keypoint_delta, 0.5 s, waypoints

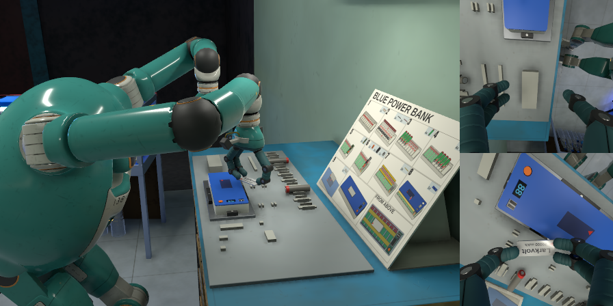R 41 419 1014, 3 100 0, -68 2 73, 48, tips 0 -33 132, 12 31 131, -12 31 131. L -69 378 1229, -1 100 -1, -99 -1 -13, 86, tips 0 52 146, 12 -51 147, -12 -51 147. Base. Camera 481, -1 32 95, 100 2 0

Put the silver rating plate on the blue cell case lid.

R440508535461501495539499501t500504499i500498500m500497499 L499506533498501502506499502t500501500i500499500m500500500 B500499500
